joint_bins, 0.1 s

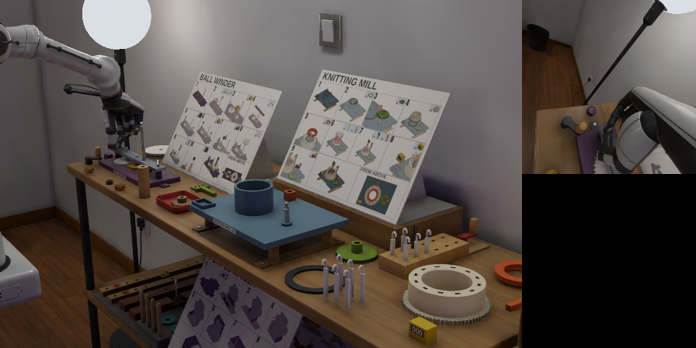R joints -25 12 101 12 39 -45, 594 325 47, 0 -1 -100, 70 71 -1, 5, tips 25 47 154, 26 83 156, 9 63 91, -14 60 82, -31 58 74. Torso joints 289. Base. Camera -296 -1737 638, 54 79 -30, 82 -57 -2

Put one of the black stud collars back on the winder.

128 128 128 128 128 128 5 128 126 129 128 128 128 128 128 128 128 128 128 128 128 128 128 128 128 128
